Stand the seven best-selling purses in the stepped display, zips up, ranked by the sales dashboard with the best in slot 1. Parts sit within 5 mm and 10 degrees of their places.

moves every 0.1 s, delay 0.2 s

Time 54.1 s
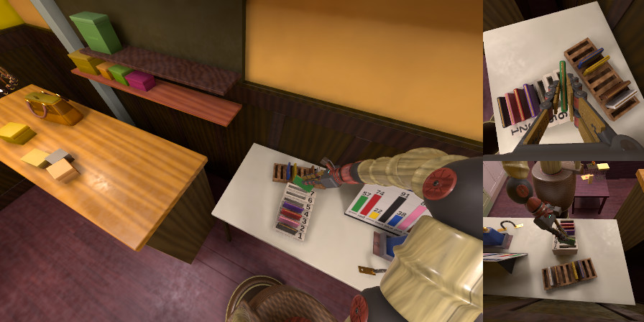C554 R580691352459585533562499578012e577554267

R487510476500484500500
R489517479500488500500
R492517486500494500500
R497512493
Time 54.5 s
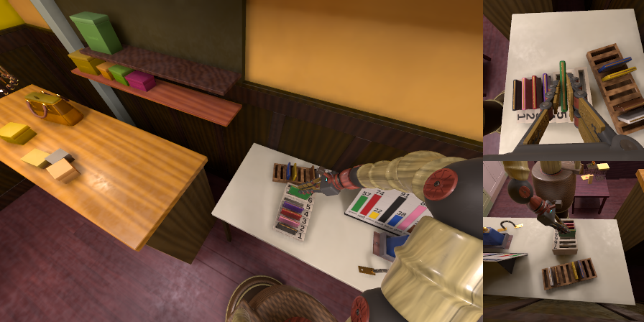C554 R575695341452585522541500591012e578554267

R500505497
hold
hold
hold
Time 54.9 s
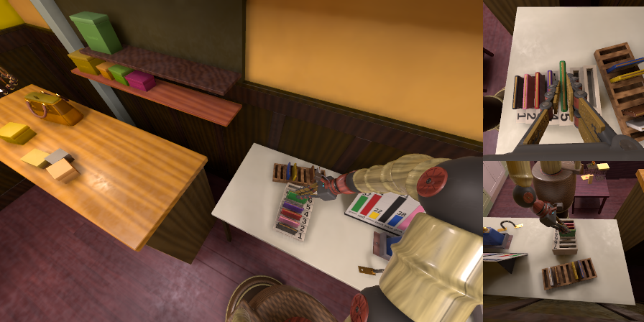C554 R573700339451585520538500593012e579557269

hold
hold
R500497500
hold
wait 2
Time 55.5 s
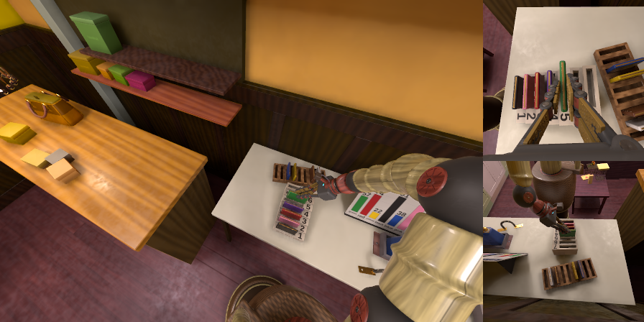C554 R573700339451585520538500593012e579556269

R500504499
R500511499
R500514499
R500513499
R500513498
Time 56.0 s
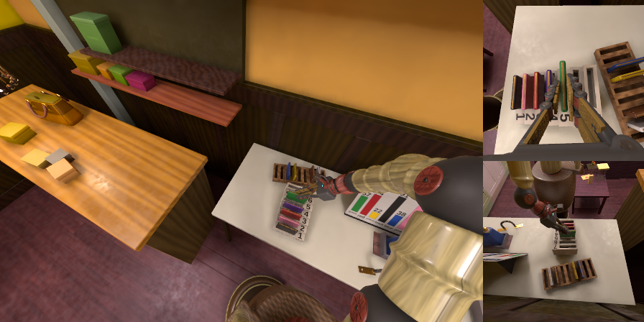C554 R573702340451585520538500593012e580558271

R500512498
R500510498
R500507498
R500503498
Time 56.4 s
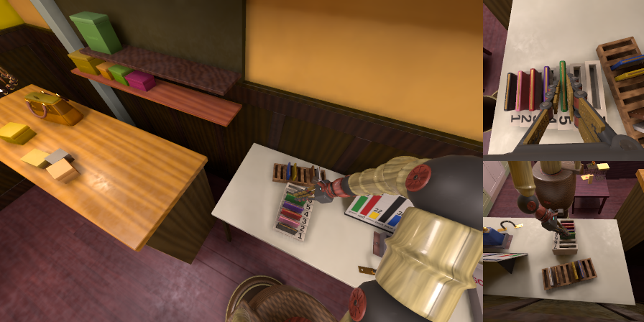C554 R573709339451585520538500593012e581562274

hold
hold
R500499499500500500511
R500496499
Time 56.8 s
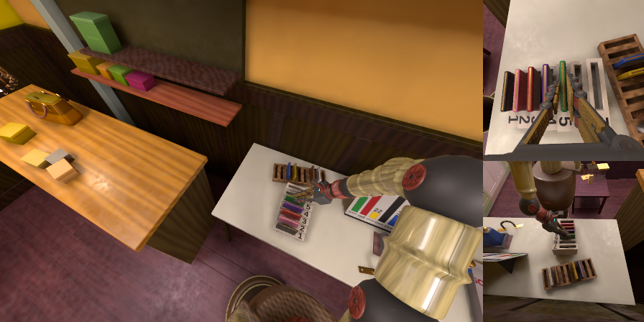C554 R573711339451585520538500593012e582564275

R500486499
R501474500500501500500
R507469505500505500500
R514472512500510500500
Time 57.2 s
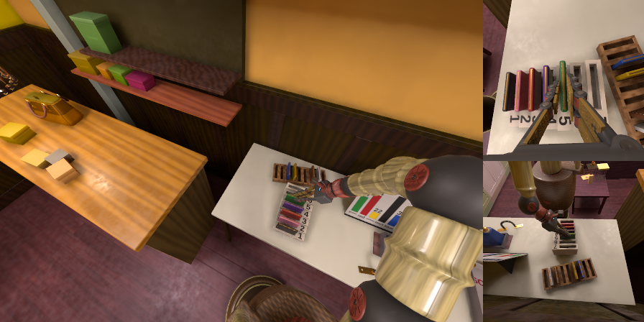C554 R573708339451585520538500592012e581562274

R520482518500514500500
R522492521500517500500
R521499521500519501500
R521500521501519500500
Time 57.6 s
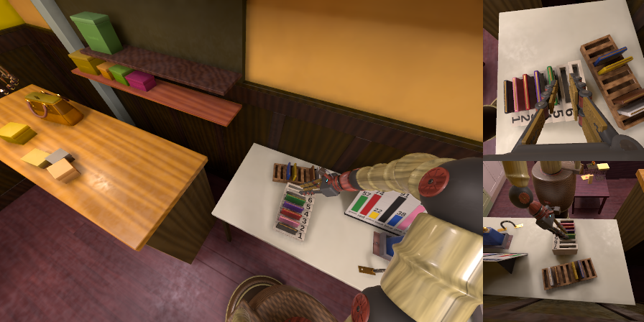C554 R580699346455585528553500585023e580557270

R521500519501519500500
R521500519500519500500
R522501519500519499500
R522501520501519499500
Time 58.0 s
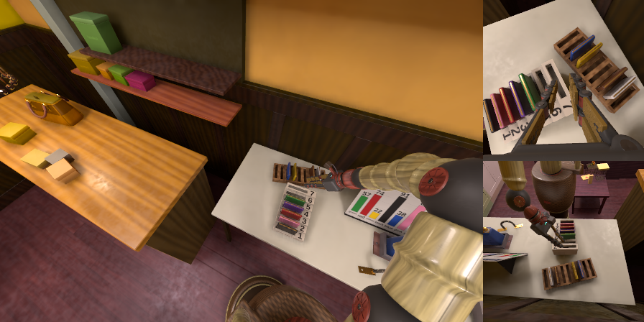C554 R589699356464585539575501566023e582558270

R522501520501519500500
R522500520500519500500
R522500520500519499500
R521501519500519499500
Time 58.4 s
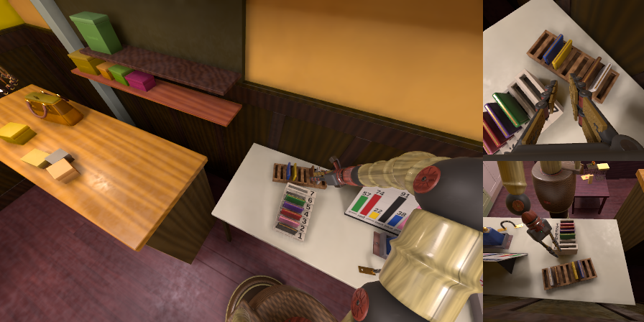C554 R599701365477585548590501543023e583561272

R521502519501519499500
R521504519501519499500
R520506519500519500500
R520508518500519500500
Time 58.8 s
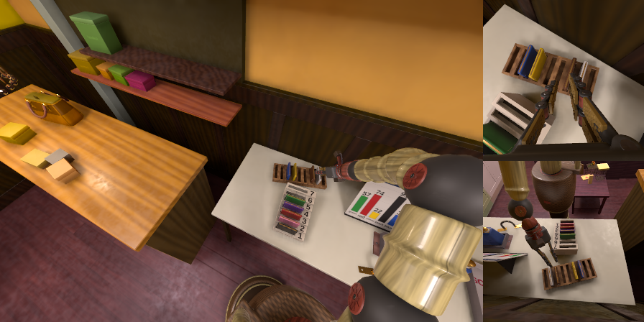C554 R608702374492585552599500515023e582564276

R518514516501517499500
R515518513501514499500
R509516507500509499500
R504511501
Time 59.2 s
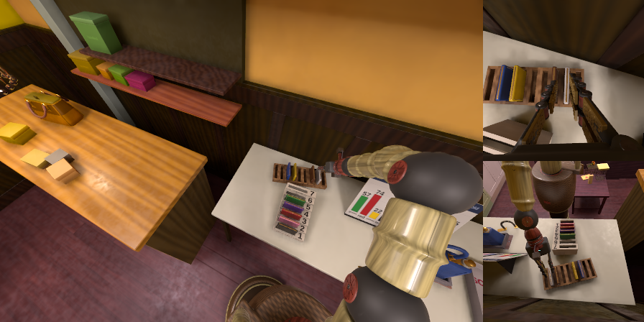C554 R617708383506585552599500489023e582569281

R500505498
R499500497501500500500
R499498497
hold
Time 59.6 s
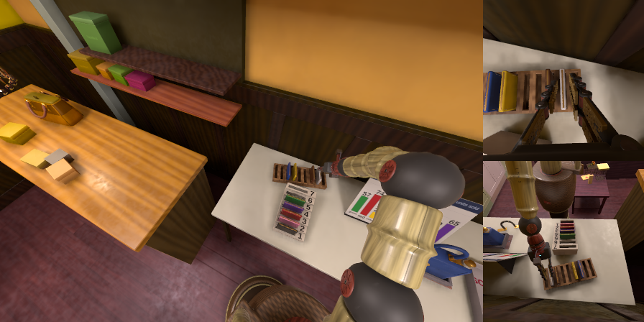C554 R618712384509585552599500483023e583574285

hold
hold
hold
R499499496
hold
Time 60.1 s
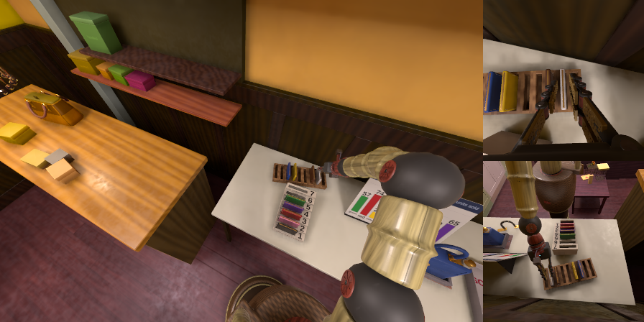C554 R618712384509585552599500483023e583574285

hold
hold
R499507497
R498515497
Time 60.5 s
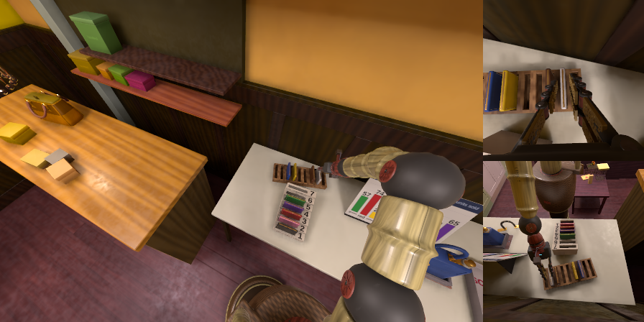C554 R618712384509585552599500483023e583574285

R498521498
R499520499500500500486
R499516497
R500509497
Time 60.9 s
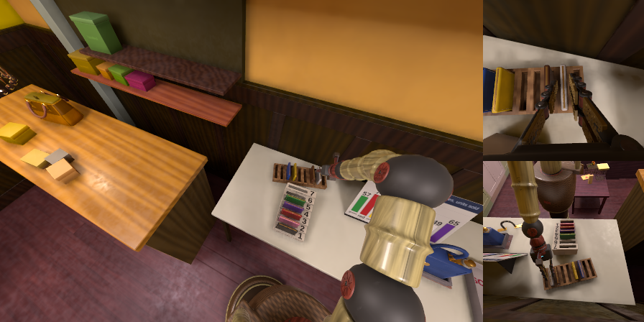C554 R618719384509585552599500484023e584578287

hold
hold
R499499497
hold
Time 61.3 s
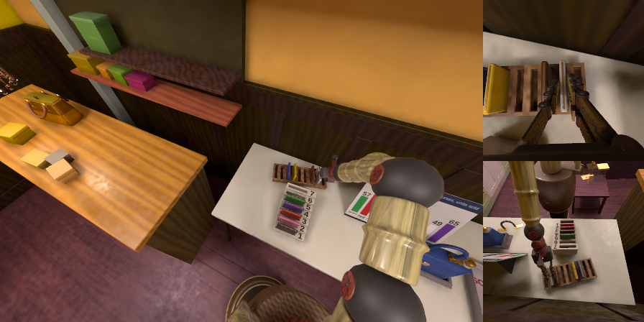C554 R618723384509585552599500484013e584582288

hold
R499500497501500500496
hold
hold
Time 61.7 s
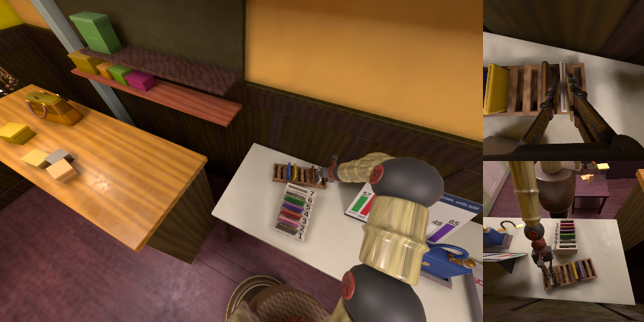C554 R618723384509585552599500484012e584582288

hold
R500492498
R499482498
R500465498501499500500
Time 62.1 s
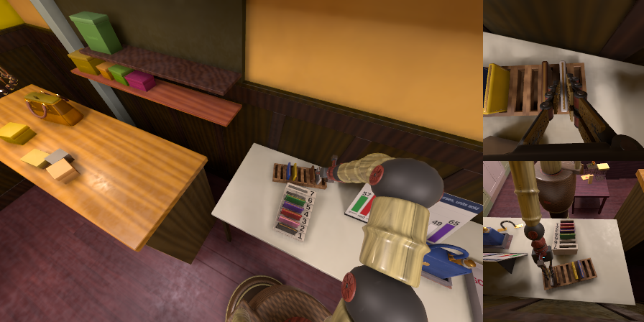C554 R618723384509585552599500484012e584582288

R499456496500497500500
R498456495500491500500
R496464493500486500500
R494468492500483500500
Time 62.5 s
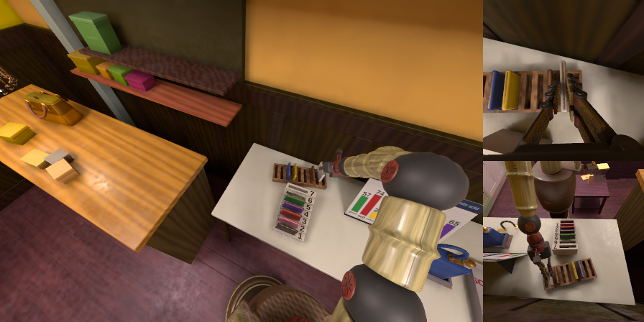C554 R617708384507585553599500487012e583573284

R490471490500481500500
R486474487500481500500
R483477484500481501500
R480481481500481501500
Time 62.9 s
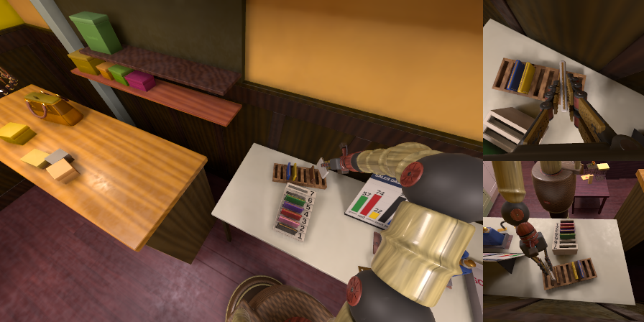C554 R614696381494585552599499513012e583565277

R478487480500481500500
R477491479500481500500
R476494478500481501500
R477496477500481501500
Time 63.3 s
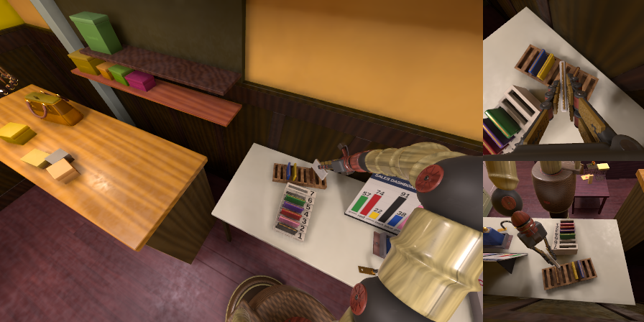C554 R605690373480585549592499540012e582560272

R477497478500480500500
R477496478500480500500
R476497478500481501500
R476497477500481501500
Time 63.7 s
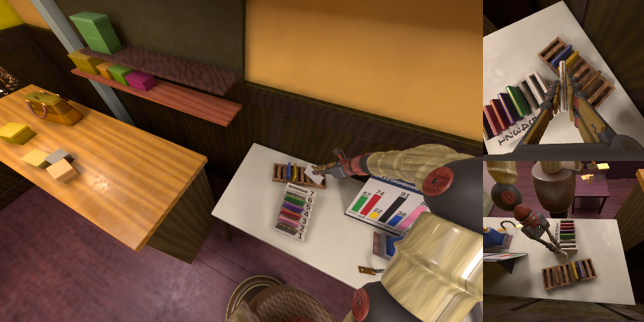C554 R595689364467585541577500564012e582557269

R477497478500481500500
R477499478500481500500
R477504478500482501500
R480511480500485501500
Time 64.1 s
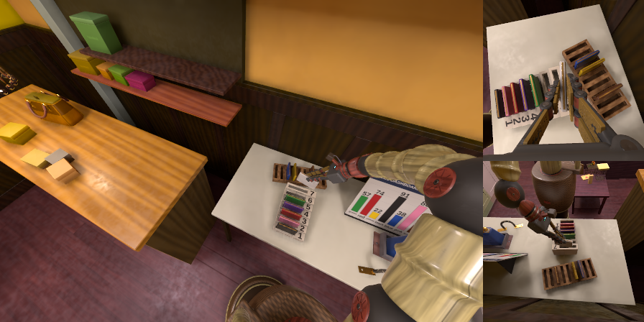C554 R585688355457585530556500583012e580556268

R484517484500490500500
R490516490500495500500
R496511494
R500504497
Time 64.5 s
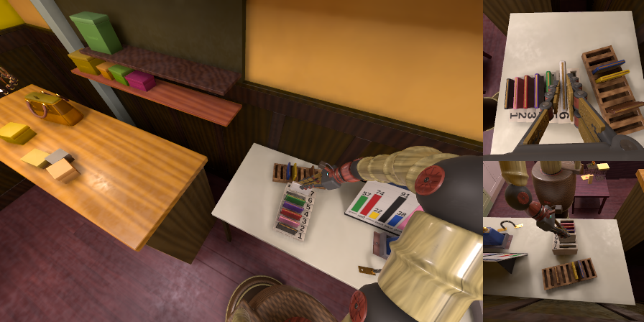C554 R577694348451585520539500592012e579557270

hold
hold
hold
hold
hold
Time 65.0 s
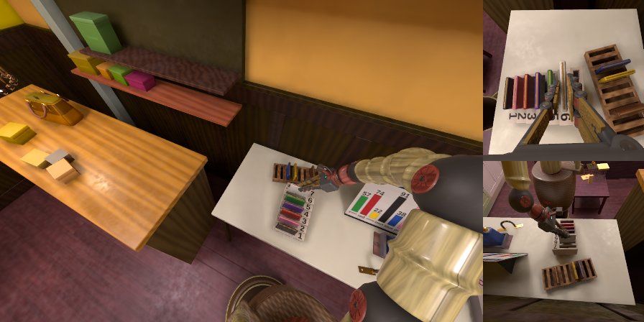C554 R577697347451585520538500592012e580559271

hold
R501497500
hold
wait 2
R499505498
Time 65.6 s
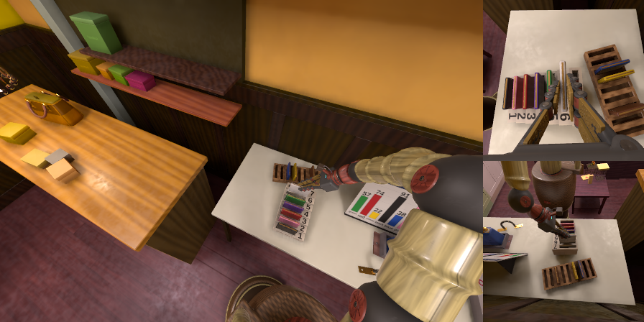C554 R577697348451585520538500592012e580559272

R499511498501499500500
R499514498
R500514499
R500514498
